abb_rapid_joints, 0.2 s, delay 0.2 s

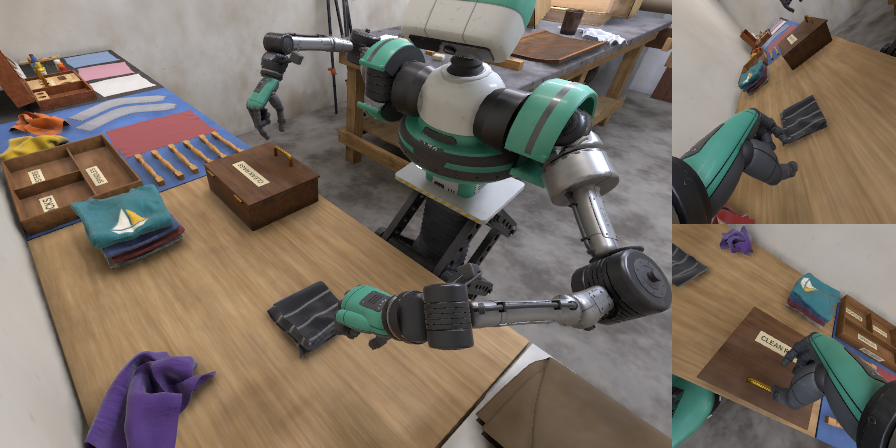R joints 100 129 -77 136 104 -72 12, 284 -406 187, -16 18 -97, 99 -2 -17, 20, tips 15 23 124, 15 71 125, 7 44 74, -10 40 66, -21 39 60. L joints 60 49 -41 89 103 -82 -57, 519 182 114, 0 -14 -99, -7 99 -14, 21, tips 15 -22 125, 15 -71 126, 6 -44 74, -10 -40 66, -21 -39 59. Torso joints 226. Base. Camera 798 430 641, -52 -58 -63, -75 66 0
T_ROB_R: MoveAbsJ [99.6,129.3,-76.6,135.6,104.3,-71.9,12.4], vmax, fine, tool0;
T_ROB_R: g_MoveTo 19.9;
T_ROB_R: Set_thumb [14.7,22.5,124.1];
T_ROB_R: Set_index [15.3,71.1,125.3];
T_ROB_R: Set_middle [6.7,43.7,73.9];
T_ROB_R: Set_ring [-9.8,39.8,66.4];
T_ROB_R: Set_little [-21.0,39.2,59.7];
T_ROB_L: MoveAbsJ [59.9,48.9,-40.6,89.0,103.2,-82.3,-57.0], vmax, fine, tool0;
T_ROB_L: g_MoveTo 20.6;
T_ROB_L: Set_thumb [14.5,-22.0,124.5];
T_ROB_L: Set_index [15.4,-71.4,125.7];
T_ROB_L: Set_middle [6.2,-43.7,74.1];
T_ROB_L: Set_ring [-9.8,-40.3,66.2];
T_ROB_L: Set_little [-21.3,-38.7,59.3];
Set_torso [225.9];
Set_base [0.0,0.0,0.0];

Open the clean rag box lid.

T_ROB_R: MoveAbsJ [101.0,135.3,-86.0,135.9,105.3,-66.3,6.3], vmax, fine, tool0;
T_ROB_R: g_MoveTo 19.8;
T_ROB_R: Set_thumb [14.8,22.3,124.2];
T_ROB_R: Set_index [15.2,71.2,125.3];
T_ROB_R: Set_middle [6.6,43.7,74.0];
T_ROB_R: Set_little [-21.6,39.2,59.7];
T_ROB_L: MoveAbsJ [60.0,49.0,-40.5,89.3,103.3,-82.4,-56.9], vmax, fine, tool0;
T_ROB_L: g_MoveTo 20.4;
T_ROB_L: Set_thumb [14.7,-21.7,124.6];
T_ROB_L: Set_index [14.9,-71.1,125.6];
T_ROB_L: Set_middle [6.1,-43.7,73.9];
T_ROB_L: Set_little [-21.1,-38.6,59.3];
Set_torso [224.5];
